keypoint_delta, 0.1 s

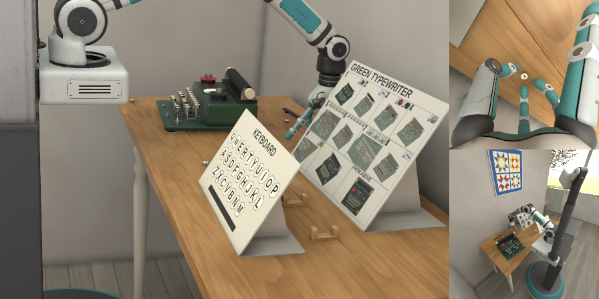R 310 556 1765, 0 100 0, -17 0 99, 39, tips 0 -27 147, 111 -36 131, 16 23 147, -16 23 147, -109 -36 133. Base. Camera 580, 2 33 94, 100 -7 0

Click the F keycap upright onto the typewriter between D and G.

R501509501496500520503500480t500511500i502500498m494491500r507490500l496499497
